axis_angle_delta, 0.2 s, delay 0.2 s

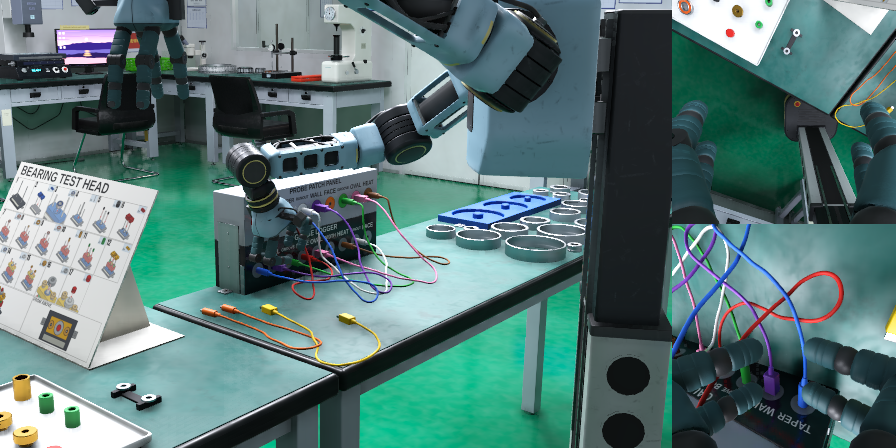R 471 -272 86, -24 -41 -88, 43 77 -47, 25, tips 19 -21 109, 19 20 109, -19 21 109, -19 -23 109. L 522 227 442, 0 0 -100, 0 -100 0, 112, tips 19 66 131, 19 -66 131, -19 -66 131, -19 66 131. Base. Camera 69 1251 538, 20 -95 -24, -98 -20 0

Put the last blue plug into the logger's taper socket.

right position: 0.0 4.9 6.6; rotation: 0.83 -0.49 -0.28 14.2; gripper: 2.5; thumb: 0.0 0.0 0.0; index: 0.0 0.1 0.0; middle: 0.0 0.1 0.0; ring: 0.0 0.1 0.0
left position: 0.0 0.1 0.0; rotation: 0.25 -0.97 0.06 0.1
base: 0.0 0.0 0.0
